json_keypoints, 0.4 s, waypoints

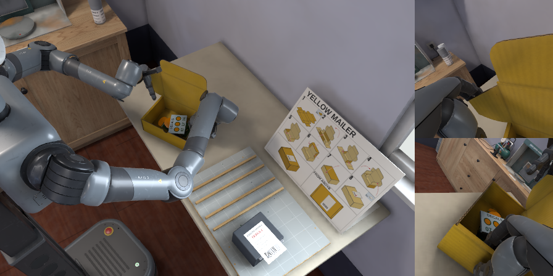R 585 -112 891, 2 0 -100, -26 97 -1, 3, tips 17 33 123, 24 53 124, 6 53 124, -13 53 122. L 550 118 1022, 22 -13 -97, -48 -88 1, 96, tips 16 13 122, 29 -106 123, 6 -107 125, -18 -107 121. Base. Camera 21 -731 2019, 41 42 -81, 71 -70 0
{"right": {"points": [582.9, -111.7, 1010.7, 588.4, -122.9, 890.8, 582.4, -100.6, 890.6], "thumb": [16.5, 33.5, 123.2], "index": [24.0, 52.7, 124.4], "middle": [5.6, 53.5, 123.6], "ring": [-13.1, 53.3, 121.8]}, "left": {"points": [523.1, 133.4, 1137.6, 522.0, 67.1, 1022.0, 577.5, 169.0, 1021.3], "thumb": [16.4, 13.2, 121.7], "index": [29.0, -105.8, 123.4], "middle": [5.6, -106.8, 124.6], "ring": [-18.0, -107.0, 121.0]}, "base": [0.0, 0.0, 0.000]}

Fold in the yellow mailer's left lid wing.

{"right": {"points": [584.6, -112.5, 995.8, 588.1, -122.3, 875.8, 583.1, -102.9, 875.7], "thumb": [21.6, 66.9, 107.9], "index": [22.0, 33.9, 115.4], "middle": [5.6, 44.8, 119.5], "ring": [-12.1, 46.5, 119.0]}, "left": {"points": [505.0, 136.5, 1128.4, 480.0, 71.6, 1014.7, 562.5, 152.9, 1009.4], "thumb": [16.6, 12.7, 121.8], "index": [28.6, -106.3, 123.9], "middle": [5.6, -106.6, 124.4], "ring": [-17.6, -106.5, 121.0]}, "base": [0.1, 0.0, 0.000]}
